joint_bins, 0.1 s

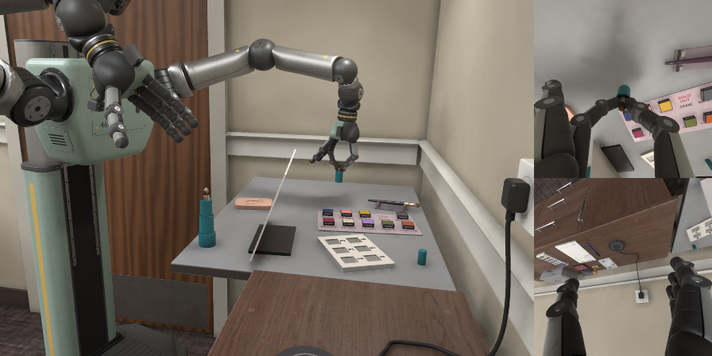R joints 154 64 -125 121 -74 2 54, 560 -341 333, 64 -1 -77, 0 100 -1, 126, tips 0 -75 145, 23 74 147, 0 74 147, -23 74 147. L joints 116 33 -140 55 -79 39 -81, 621 445 132, -9 1 -100, 99 -10 -9, 5, tips 0 11 145, 23 -89 140, 0 -11 146, -23 -90 139. Torso joints 627. Base. Camera 1049 -884 440, -45 86 -25, 89 46 1

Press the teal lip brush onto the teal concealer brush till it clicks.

128 128 128 128 128 128 128 255 128 128 128 128 128 128 128 128 128 128 128 128 137 133 133 150 127 124 152 0 128 128 128 128 128 128 128 128 128 128 128 128 127 128 128 128
